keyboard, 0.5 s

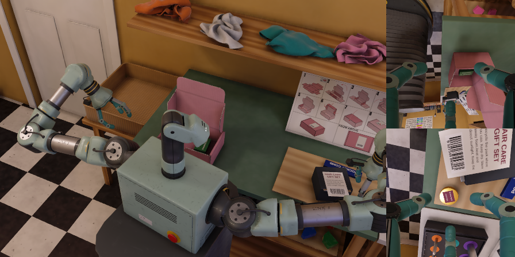R 627 1099 849, -1 100 0, 68 1 73, 67, tips 0 -42 147, 36 21 147, -36 21 147. L -277 1059 1168, 58 81 -10, -11 20 97, 82, tips 0 49 147, 42 -24 147, -43 -25 147. Base. Camera 1237, 1 69 72, 100 -2 0

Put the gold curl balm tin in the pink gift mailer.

R> d10 f19 s4 e1
